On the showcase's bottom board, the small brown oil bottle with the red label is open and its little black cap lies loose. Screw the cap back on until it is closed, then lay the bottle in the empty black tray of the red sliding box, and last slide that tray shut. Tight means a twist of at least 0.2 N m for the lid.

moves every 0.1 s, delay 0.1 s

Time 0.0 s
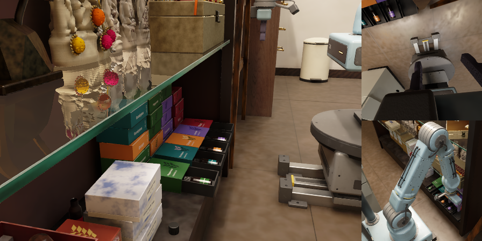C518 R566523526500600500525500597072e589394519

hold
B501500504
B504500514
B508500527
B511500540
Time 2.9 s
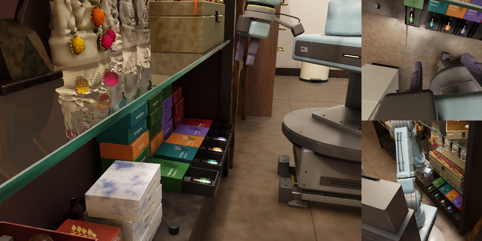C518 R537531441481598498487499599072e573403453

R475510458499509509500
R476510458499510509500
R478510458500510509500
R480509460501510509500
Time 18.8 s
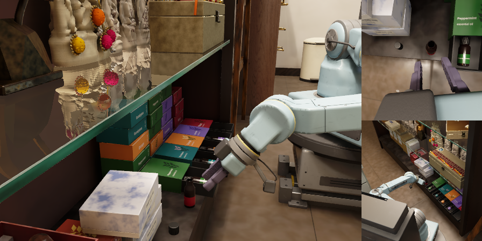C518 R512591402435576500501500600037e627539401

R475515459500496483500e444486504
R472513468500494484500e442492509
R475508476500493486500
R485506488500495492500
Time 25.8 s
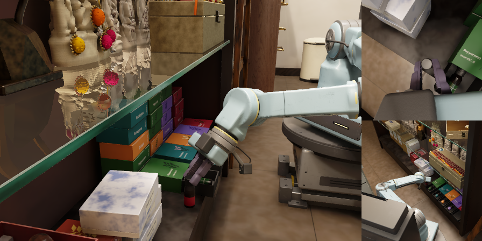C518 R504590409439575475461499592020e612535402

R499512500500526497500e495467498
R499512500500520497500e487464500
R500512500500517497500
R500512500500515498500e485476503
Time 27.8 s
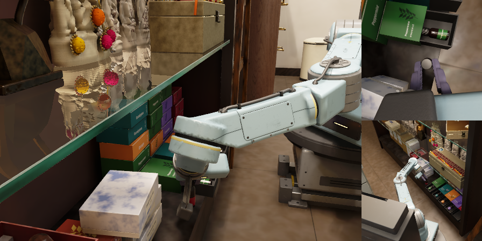C518 R501590411494575566600500508020e577538414

R501511502498519500500
R501510501498508500500
hold
hold
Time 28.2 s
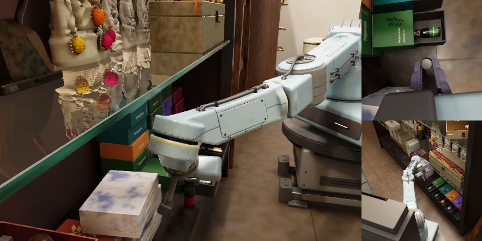C518 R501590412508576565599500487020e564538423

R501504500
R501499500499499500500
R500497499499489500500
R500497499500479500500
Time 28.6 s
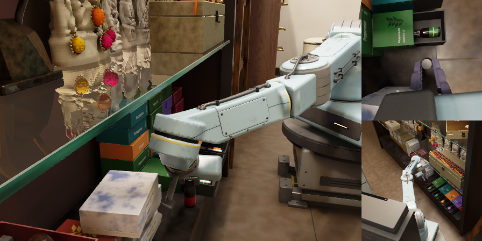C518 R501590412506576564599500490020e565537422

R501497498500474500500e543503472
R500498497500469500500e550509475
R500499497500465500500e553517479
R501499497500462501500e556519482
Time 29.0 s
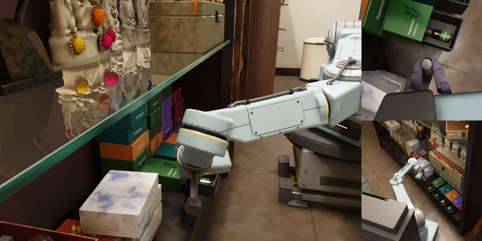C518 R501589411480577561595499532020e583538411

R502498497500460501500
R502498497501461501500e546501488
R502499498501464501500
R503501498500465500500e528486492
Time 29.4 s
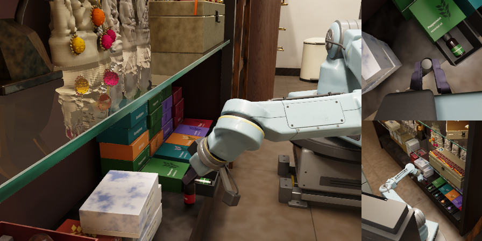C518 R502589409449576540562500579020e606542404

R503500498500470500500
R502500499500476500500
R502500499500478500500e504482497
R503501500500478500500
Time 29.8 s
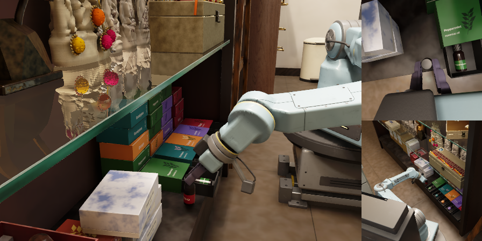C518 R503588409438577515523500597020e615534401

R503502500501478500500e502501500
R502501500501479500500e502519502
R501502500500478500500e501524503
R501502499499479500500
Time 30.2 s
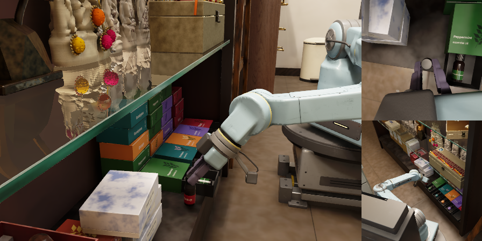C518 R504589409436577495491499600020e616535401

R501504500500487500500
R501507500500495500500
R500508500
R500511500500502500500
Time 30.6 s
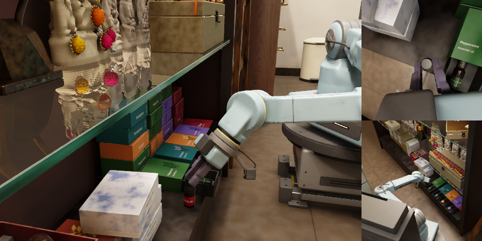C518 R504590409437576484475500597020e615539402

R499512500501510499500e498488498
R499513501501519498500e493467496
R499513500500523498500e489458497
R499513500499521498500e484466500
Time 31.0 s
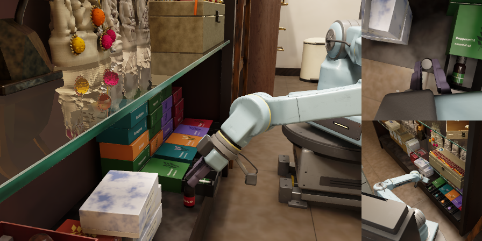C518 R504590409434575497494499600020e616533401

R499513499499518497500e484479501
R499513499499517497500
R499513500499518498500
R499514500499522498500
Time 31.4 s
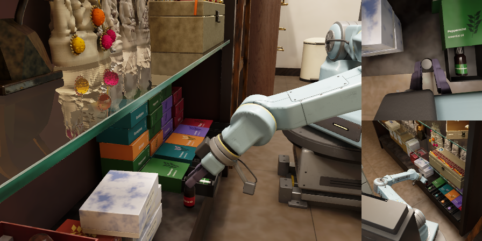C518 R503590409436575514521499598020e612523401

R499514500498524498500
R499514501498527498500
R498515502498531498500
R498515502498533499500
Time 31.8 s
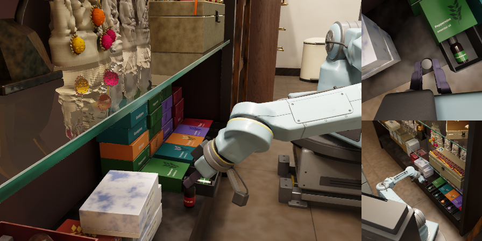C518 R502590409445575537555499583020e610535402

R499515502498533499500
R499515503497532499500
R499515503497533499500
R499515503497533499500
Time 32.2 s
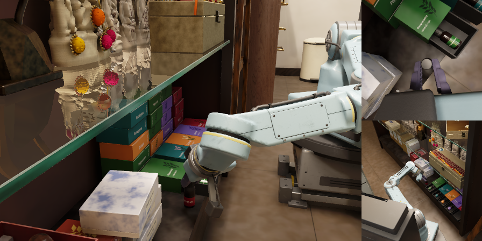C518 R502590410469575558588500548020e596540406

R500515503498534499500
R500515503498532500500
R501515504498529501500
R501513504498523500500
